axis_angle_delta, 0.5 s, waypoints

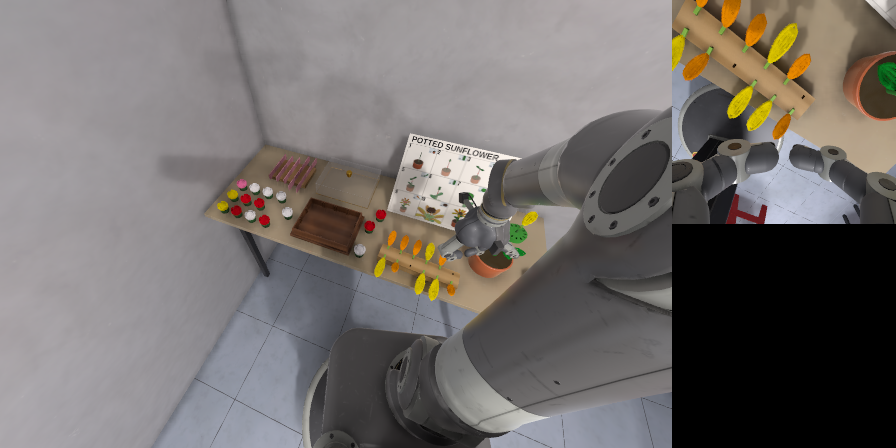R 386 -143 198, 2 -5 -100, 27 -96 6, 9, tips 0 -17 158, 30 124 157, 0 15 160, -30 125 157. Base. Camera 12 164 812, 58 6 -81, 10 -99 0

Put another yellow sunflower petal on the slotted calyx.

position: 2.7 5.6 -12.1; rotation: -0.03 0.01 -1.00 35.3; gripper: 0.9; thumb: 0.0 0.0 0.0; index: 0.0 0.0 0.0; middle: 0.0 0.0 0.0; ring: 0.0 0.0 0.0
base: 0.0 0.0 0.0
